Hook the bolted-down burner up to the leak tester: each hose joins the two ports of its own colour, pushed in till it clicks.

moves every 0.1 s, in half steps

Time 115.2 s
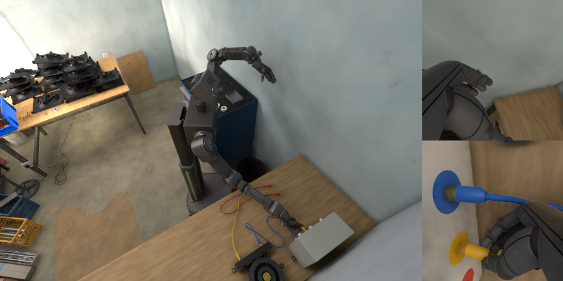C550 R607810338595512471485599492004t508529604i520547605m505543605r492536547l482535543e513775401 L577683517512553416413465465080t513510603i518411604m503411605r489410602l476412586e496679590

R495498505t507523491i498490496m499488493
Rt506522492i498491496m498488494
Rt506521492m499489494
Rt506521493i498491497
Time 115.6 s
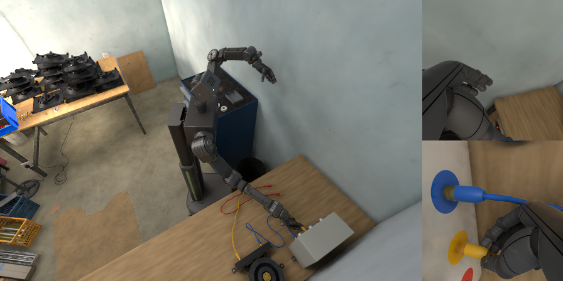C550 R607810339595512471485599492003t509529604i520547605m503542605r492536547l482535543e513776402 L577683516512554416413465465080t513510603i518411604m503411605r489410602l476412586e496679590

Rt505520493
Rm502492495
R496502501m503492496
Rt505516495i498492497m503494497
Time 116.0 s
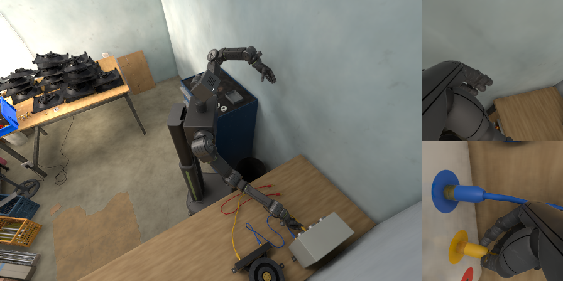C550 R607810339595512471485599492003t510529604i521548606m505541605r492536547l482535543e513776403 L577683517512554416413465465080t513510603i518411604m503411605r489410602l476412586e496679591

R498500500t504504498i499501499m502504500r500500502l500500502
R497496495497500504500t502491500i499511500m500518501r500497505l501498504
R494494497496500514500t501486500i500512499m500521501r500498505l500499504
R492490501490500525500t501485501i500513500m499519500l500499503
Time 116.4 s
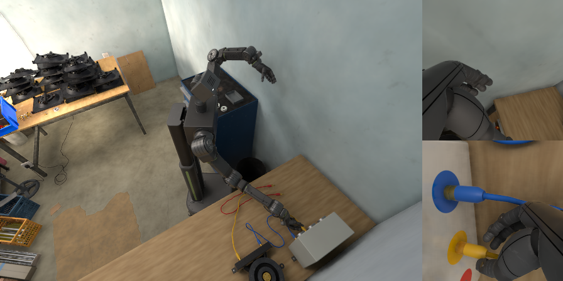C550 R607810339594516471481598490026t513520604i520559605m506558606r492534552l482534547e513775403 L577683517512554416413465465080t513510603i518411604m503411605r489410602l476412586e496679591

R493486505487500534500t500491500i500507500m499509499r500500502l500499503
R493480507484500540500t500497500m500503499r500500502l500500503
R491478507483502544500l500500504
R493472509483502546500t500501500m500499500r500500502l500500504
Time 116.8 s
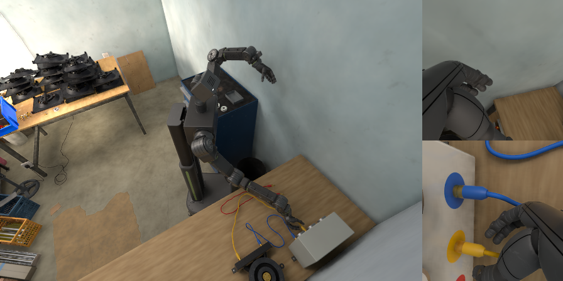C550 R606807340589534469460590482037t513515604i520563605m505564605r492534554l482533551e516773403 L577683517512554416413465465080t513510603i518411604m503411605r489410602l476412586e496679591

R493468509483502546500
R492462515482498538500l501500500
R488454525483494522500l500500499
R487454532481486507500
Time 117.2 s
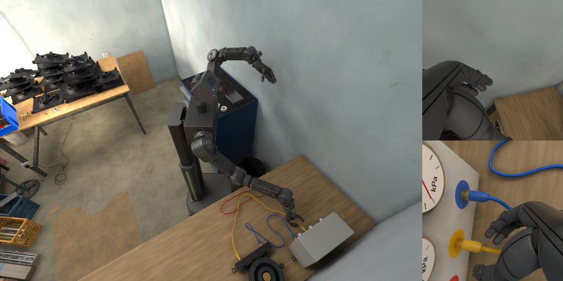C550 R604803342582547466444579474035t513515604i520563605m505563605r492534555l482533552e520771404 L577683517512554416413465465080t513510603i518411604m503411605r489410602l476412586e496679591

R484460536476476496500l500500498e457534520
R483472534473468494500
R485480534473462494500
R487484534472460496500
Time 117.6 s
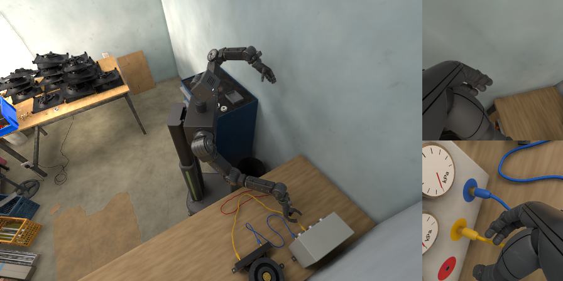C550 R602797349588540475452574452035t513515604i520563605m505563605r492534555l482533550e512777407 L577683517512554416413465465080t513510603i518411604m503411605r489410602l476412586e496679591

R487486532472460498500e440530493
R489490533472460500500e434526468
R489494531473458502500e430520443
R489500531475458504500e433512435
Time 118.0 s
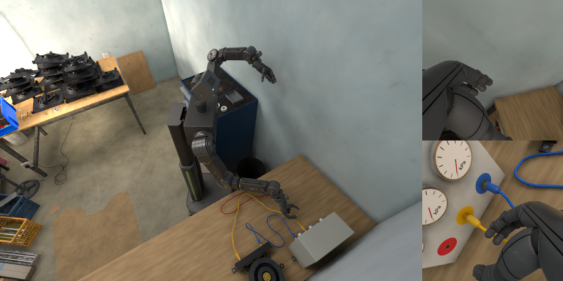C550 R601795355592538489465564432035t513515604i520563605m505563605r492534555l482533550e502781404 L577683517512554416413464465080t513510603i518411604m503411605r489410602l476412586e496679590

R489506531475458506500e442508443
R490510529477458507500e455506463
R492514525476460509500e465504477
R493514521480464509500
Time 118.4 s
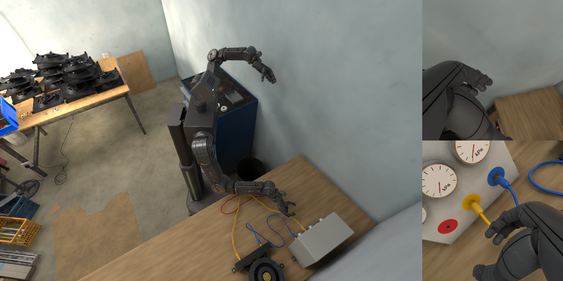C550 R600797360591542505480553417035t513515604i520563605m505563605r492534555l482533550e494783397 L577683517512554416413465465080t513510603i518411604m503411605r489410602l476412586e496679590

R495514518482470509500
R494512511489478506500
hold
hold
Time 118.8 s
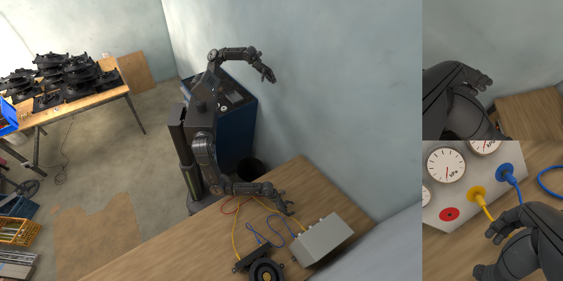C550 R599799362588545512488547412035t513515604i520563605m505563605r492534555l482533550e491782394 L577683517512554416413465465080t513510603i518411604m503411605r489410602l476412586e496679590

R498500500
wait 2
R498496500 L496496499
R498486500e502486500 L496484499e500484500
R498470500e502468500 L496468499e500468500
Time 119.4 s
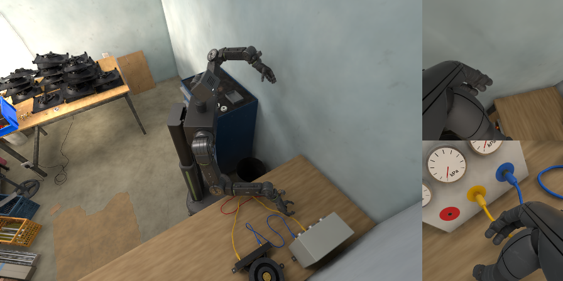C550 R599798362588545513489547412035t513515604i520563605m505563605r492534555l482533550e490782394 L577683517512554416413465465080t513510603i518411604m503411605r489410602l476412586e496679590

R498450498e502452500 L498450500e502450498
R498436498e502444498 L496436497e503440496
R498430500e504442499 L496430497e501436496
R498436500e502442498 L496436497e501438496
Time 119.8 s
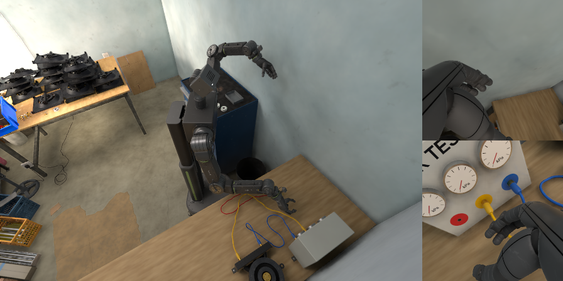C550 R599789362588545513489547412035t513515604i520563605m505563605r492534555l482533550e491774393 L577673517512554416413465465080t513510603i518411604m503411605r489410602l476412586e496670590

R498440500e502444500 L498440500e500440498
R498444500e502444500 L498446500e500444500
R498442500e502444500 L498444500e502444500
R498444500e502444500 L496444499e502444500
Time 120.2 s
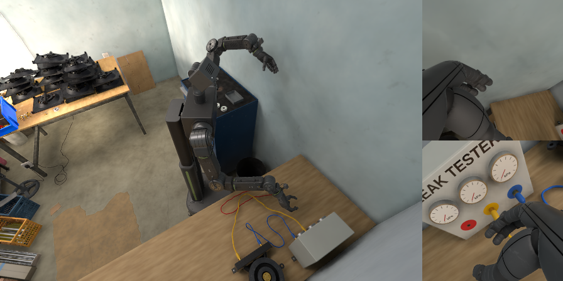C550 R599781362588545513488547412035t513515604i520563605m505563605r492534555l482533550e491765393 L577665517512554416413465465080t513510603i518411604m503411605r489410602l476412586e496661590

R498446500e502444500 L496444499e502444500
R496454499e500444502 L496452499e502450502
R496468499e500456502 L498468500e502462502
hold
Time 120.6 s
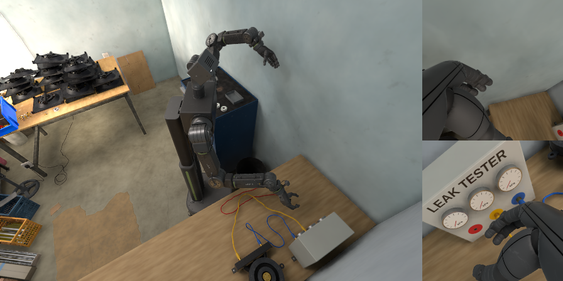C550 R599772362588545513489547412035t513515604i520563605m505563605r492534555l482533550e491756394 L577656517512554416413465465080t513510603i518411604m503411605r489410602l476412586e496653590

hold
L496496497
L496496497
hold
R498498498
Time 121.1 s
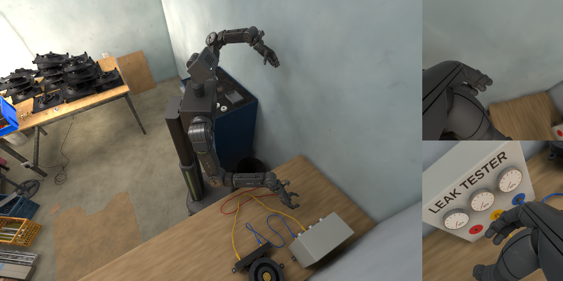C550 R599771362588545513489547412035t513515604i520563605m505563605r492534555l482533550e490755394 L577656517512554416413464465080t513510603i518411604m503411605r489410602l476412586e496652590

R496500501498500502500
R487510518495496503500
R476522541489492506500
R462534565482486509500
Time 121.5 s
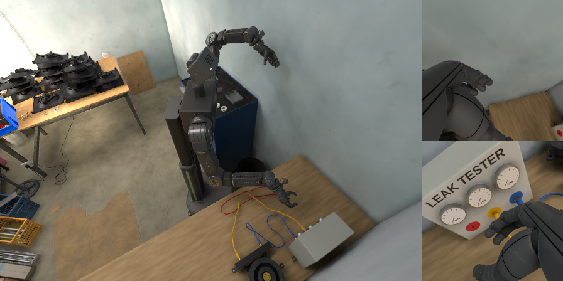C550 R597774366587548513490543410035t513515604i520563605m505563605r492534555l482533550e489755395 L577656517512554416413465465080t513510603i518411604m503411605r489410602l476412586e496652590

R453540584474480514500
R445544597469476516500e440514525
R442546603469474518500
R440548602469472520500
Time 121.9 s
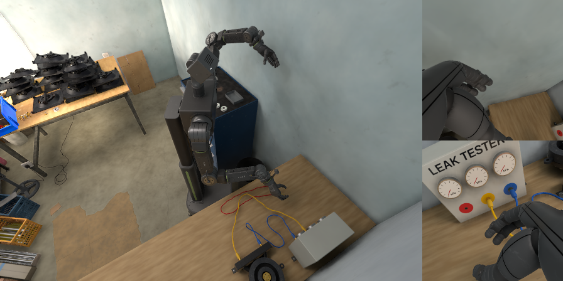C550 R589780380581557515497529404035t513515604i520563605m505563605r492534555l482533550e479758399 L577655517512554416413465465080t513510603i518411604m503411605r489410602l476412586e496651590

R442550601471472520500e450506513
R445552595471472520500e457502506
R448556589470472522500e468498495
R453558582470472522500e478498497
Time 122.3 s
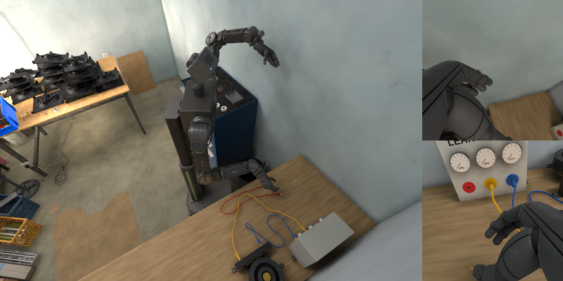C550 R580789396571568515510512401035t513515604i520563605m505563605r492534555l482533550e472759401 L577655517512554416413465465080t513510603i518411604m503411605r489410602l476412586e496651590

R456560574472474524500e486500502
R462560565472476524500
R469558556474478522500
R475554543479480519500
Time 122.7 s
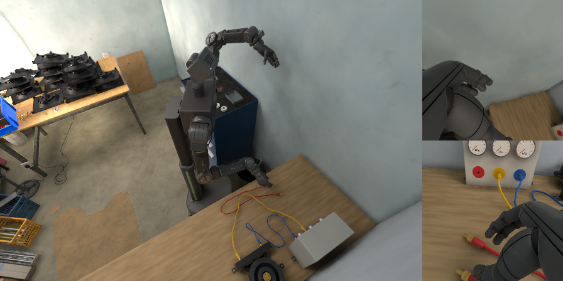C550 R573801408558580512524497403035t513515604i520563605m505563605r492534555l482533550e470759403 L577656517512554416413465465080t513510603i518411604m503411605r489410602l476412586e496651590

R481546532483484516500
R487530518490490511500
hold
hold
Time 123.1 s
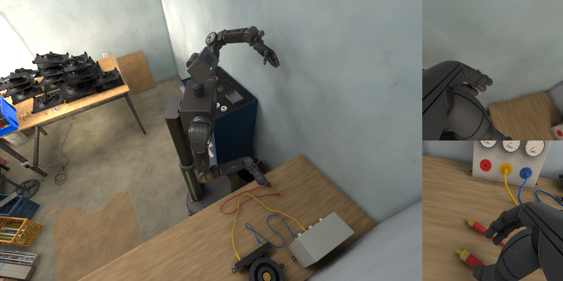C550 R571806411553584510530493405035t513515604i520563605m505563605r492534555l482533550e470759404 L577656517512554416413465465080t513510603i518411604m503411605r489410602l476412586e496651590

R498500500
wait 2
R507506497499506510500t500501500i500498500m500499500
R515514496495512519500t500505500i500497500m500498500
R523522495494518529500t500502500
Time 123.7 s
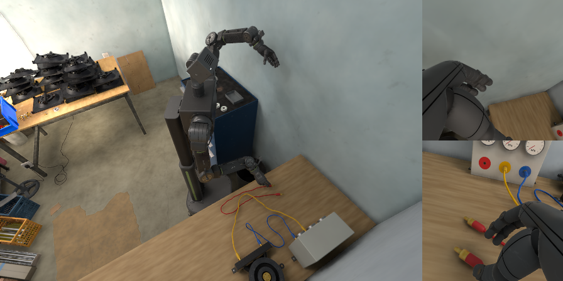C550 R572807411549587508528493404033t513517604i520562605m505562605r492534555l482533550e473759406 L577655517512554416413465465080t513510603i518411604m503411605r489410602l476412586e496651590

R527530496492520537500t500503500i500498500
R527534494492522539500t501509498i499495499m500495499r500500498l500500499
R525538496492522539500t500501500i500499500m500499500r499500500l501500500
R519540497493518533500t500507498i500496499m500496499r500500499l500500499
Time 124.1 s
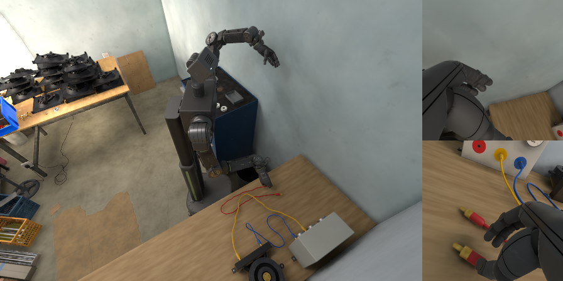C550 R576813410531595499518494402023t513523604i520558605m505559604r492534554l482533549e486759413 L577656517512554416413464465080t513510603i518411604m503411605r489410602l476412586e496651590

R512540498494514525500t499496501i500501501m500501501r500500501l500500501
R507534497498508516500
R502526498499504510500i500502500
R500516498499502504500
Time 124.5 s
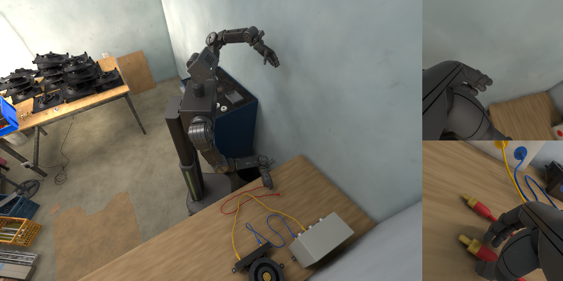C550 R578819410519598495512493401027t512520604i520559606m505559605r492534555l482533550e495757417 L577656517512554416413465465080t513510603i518411604m503411605r489410602l476412586e496651590

hold
hold
hold
hold
Rt500503500i500498500m500497500
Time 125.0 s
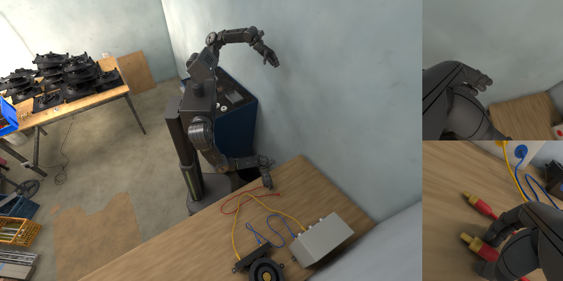C550 R578820410518598495512493401027t512520604i520559605m505559605r492534555l482533550e496757418 L577655517512554416413465465080t513510603i518411604m503411605r489410602l476412586e496651590

R496502497500500502500t500505500i500496500m500495500
Rm500495500
Rt500505500i500496500m500495500
Rt500505500i500496500m500495500
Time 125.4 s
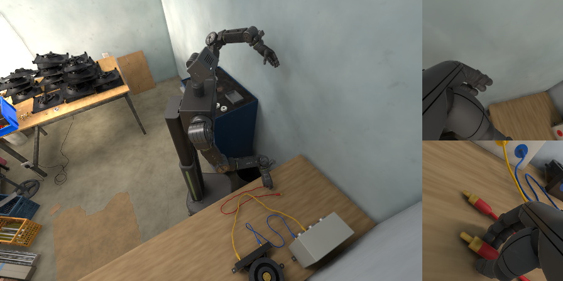C550 R578820410517598495512493401019t513523605i520555605m505554606r492534555l482533550e496757418 L577656517512553416413465465080t513510603i518411604m503411605r489410602l476412586e496651590

Rt500505500m500494500
Rt500505500i500496501m500494500
Rt500501499i500496500m500499499
Rt500501499i500495500m500500499
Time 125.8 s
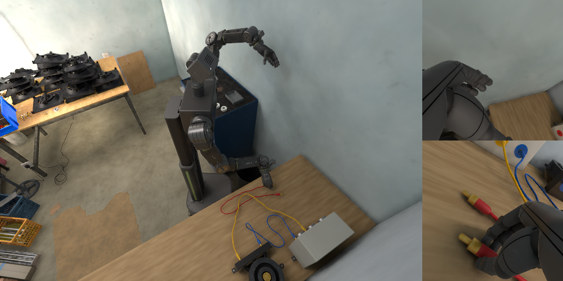C550 R578820410517598495512493401014t513524605i520551606m505550606r492534555l482533550e496757418 L577655517512554416413465465080t513510603i518411604m503411605r489410602l476412586e496651590

R498502500501498496500t500504499i500498499m500498499
R496502499498494486500t501513497i499496498m500493498r500500499l500500499e482506485
R494502501496490471500t502521494i498492497m500490496r500500497l500500498
R490504499496486461500t503525490i498489496m499488494l501500498
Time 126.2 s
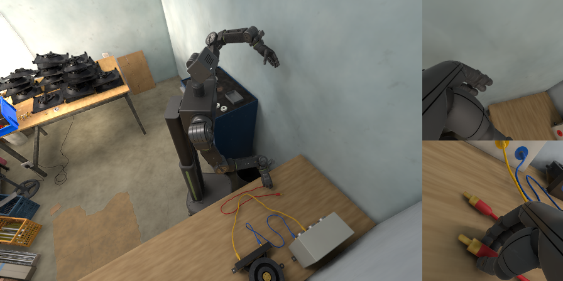C550 R578820410523597495514491401011t513526605i520550605m506549606r492534554l482533549e494757416 L577656517512554416413464465080t513510603i518411604m503411605r489410602l476412586e496651590

R490506499497484455500t503524491l501500498
R490506499499482453500m499488494r500500498l501500498
R490506499499480451500t502523491r500500498
R492508497499480451500r500500498l500500498
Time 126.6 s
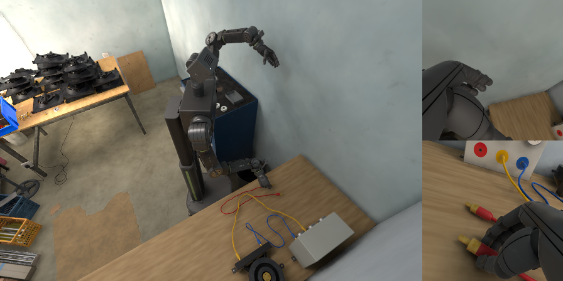C550 R577820410547588497520486403010t514527605i520550605m506549605r492534551l483533547e485759411 L576655517512554416413465465080t513510603i518411604m503411605r489410602l476412586e496651590

R492508497499480451500
R495508495501478452500i498488495m499489495r500500498l500500498
R495504495505480456500
R495488493512492474500
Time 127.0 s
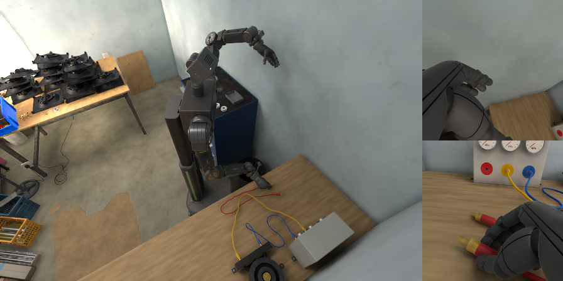C550 R577820410569573503526479406010t514526605i520550605m506548605r492533549l482533545e479759406 L577655517512553416413465465080t513510603i518411604m503411605r489410602l476412586e496651590

R494472489524508491500t500523491r500501498l500501498
R490462484532520503500
R489462480537526508500e479498495
R485468480537530508500e482500497
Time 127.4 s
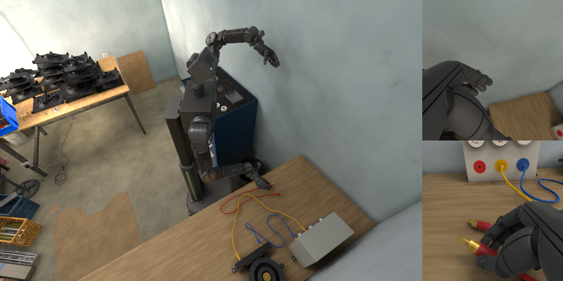C550 R576815408571570508518493402010t514526605i520549605m506549605r492534548l482534543e475759405 L577656517512554416413464465080t513510603i518411604m503411605r489410602l476412586e496651590

R483472477537532508500t501524491i498489496r499501500l500501500
R482476475538534506500
R480476473536534503500
R475476468534536501500
